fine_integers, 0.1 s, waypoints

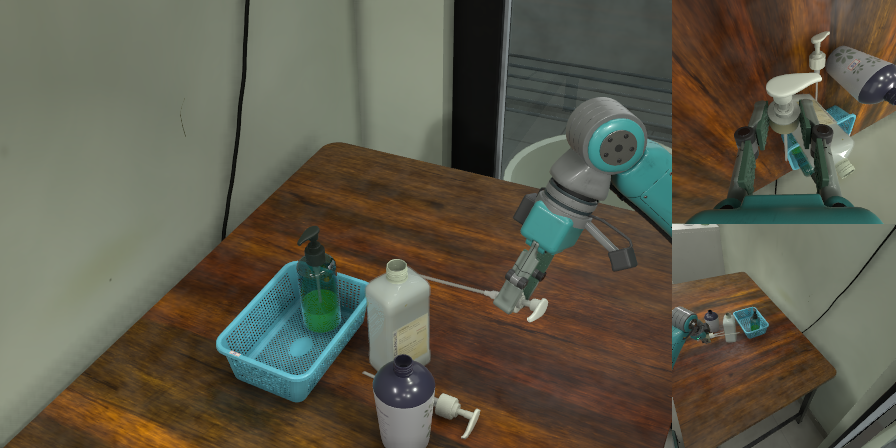R 764 279 878, 28 37 -88, 14 90 42, 30. Camera 539 1030 1576, 44 -67 -60, -86 -50 -7
76444,27885,87784,2952,28132,5988,3038

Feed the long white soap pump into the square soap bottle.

75818,27887,93437,5118,27593,8471,0
